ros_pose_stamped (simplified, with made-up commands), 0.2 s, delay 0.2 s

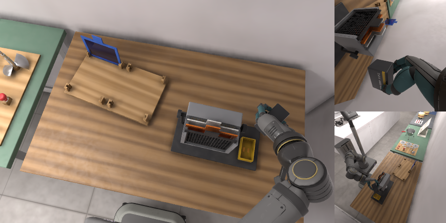R 524 -302 313, 61 -39 -69, 55 84 0, 35, tips 8 16 104, 18 64 106, 3 63 106. Base. Camera 261 -81 923, 35 7 -94, 20 -98 0
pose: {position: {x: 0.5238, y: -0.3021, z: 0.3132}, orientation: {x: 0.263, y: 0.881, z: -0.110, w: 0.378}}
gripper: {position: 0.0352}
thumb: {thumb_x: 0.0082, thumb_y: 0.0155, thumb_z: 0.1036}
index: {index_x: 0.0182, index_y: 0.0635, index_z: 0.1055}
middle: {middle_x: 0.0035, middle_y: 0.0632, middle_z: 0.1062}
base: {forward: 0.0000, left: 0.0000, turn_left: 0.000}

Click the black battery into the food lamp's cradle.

pose: {position: {x: 0.4809, y: -0.3421, z: 0.2434}, orientation: {x: 0.117, y: 0.916, z: -0.052, w: 0.381}}
gripper: {position: 0.0200}
thumb: {thumb_x: 0.0098, thumb_y: 0.0319, thumb_z: 0.0998}
index: {index_x: 0.0177, index_y: 0.0527, index_z: 0.1035}
middle: {middle_x: 0.0034, middle_y: 0.0566, middle_z: 0.1049}
base: {forward: -0.0001, left: 0.0000, turn_left: 0.000}
